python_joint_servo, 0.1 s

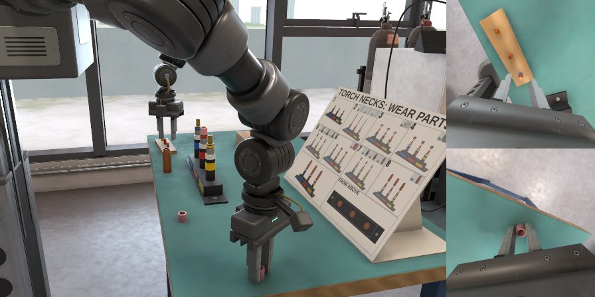R joints 80 59 -120 96 -52 -9 0, 432 -462 16, 0 0 -100, -81 -58 0, 22. L joints 85 37 -125 129 -60 -27 -126, 343 260 60, 1 0 -100, 85 -53 1, 36. Torso joints 833. Base. Camera 240 -972 414, 23 92 -31, 97 -24 1
right.servo_j([1.403, 1.023, -2.098, 1.672, -0.909, -0.153, 0.000])
right.gripper.move(0.022)
left.servo_j([1.484, 0.642, -2.190, 2.250, -1.054, -0.467, -2.198])
left.gripper.move(0.036)
torso.move(0.833)
base.move(0.000, 0.000, 0.000)

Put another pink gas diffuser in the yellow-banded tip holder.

right.gripper.move(0.015)
